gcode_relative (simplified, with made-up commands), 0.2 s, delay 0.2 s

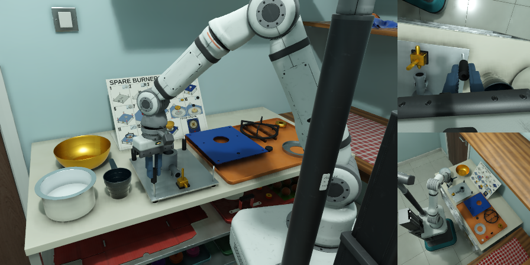R 298 414 105, -3 3 -100, -47 88 5, 16. Base. Camera -451 436 585, 89 -18 -42, -19 -98 3

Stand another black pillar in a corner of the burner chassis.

G91 G1 X-0.4 Y0.0 Z-9.0 A0.0 B0.0 C0.0 S11.1
